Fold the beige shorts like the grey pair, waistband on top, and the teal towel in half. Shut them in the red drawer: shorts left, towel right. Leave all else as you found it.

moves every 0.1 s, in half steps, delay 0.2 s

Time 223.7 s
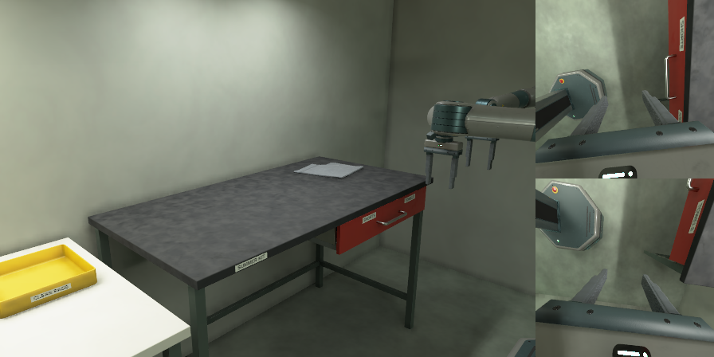C515 R734618714500600500430500571080e814542742 L663618645500600500430500572080e635541566

hold
hold
hold
hold
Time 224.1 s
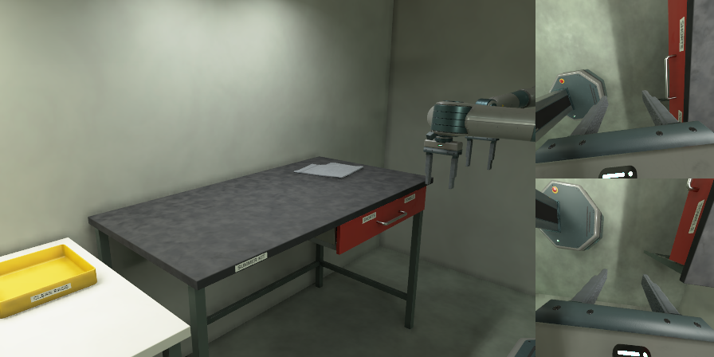C515 R734618714500600500430500571080e814542742 L663618645500600500430500572080e635541566

hold
hold
hold
hold
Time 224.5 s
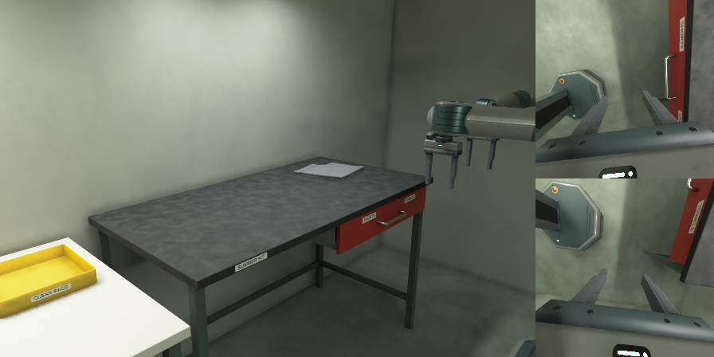C515 R734618714500600500430500571080e814542742 L663618645500600500430500572080e635541566

done
